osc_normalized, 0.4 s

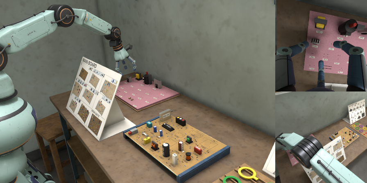R 701 208 107, 27 1 -96, -31 -95 -9, 76, tips 0 -46 146, 40 23 146, -40 23 147. Base. Camera 5 -1162 626, 44 80 -40, 85 -52 -9

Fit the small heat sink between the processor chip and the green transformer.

[0.015, 0.127, -0.194, 0.061, 0.011, -0.226, -0.07, 0.000, 0.000, 0.000, 0.000, 0.000, 0.000, 0.000, 0.000, 0.000, 0.000, 0.000, 0.000]
